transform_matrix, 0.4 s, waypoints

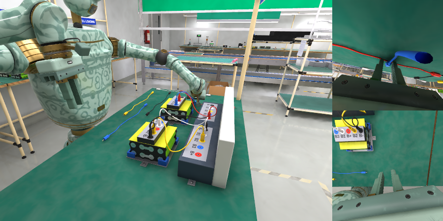R 370 -348 249, 15 3 -99, 19 -98 0, 21. L 590 386 17, -11 68 -72, -99 -16 0, 23. Base. Camera 752 -695 431, -29 86 -41, 95 32 1
right matrix: 0.969 0.193 0.151 0.370 0.191 -0.981 0.029 -0.348 0.154 0.001 -0.988 0.249; gripper: 0.021
left matrix: 0.116 -0.987 -0.112 0.590 -0.715 -0.161 0.680 0.386 -0.689 0.002 -0.724 0.017; gripper: 0.023
base: 0.000 0.000 0.000

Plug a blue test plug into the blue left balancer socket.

left matrix: 0.115 -0.987 -0.114 0.589 -0.720 -0.162 0.675 0.386 -0.685 0.004 -0.729 0.011; gripper: 0.000
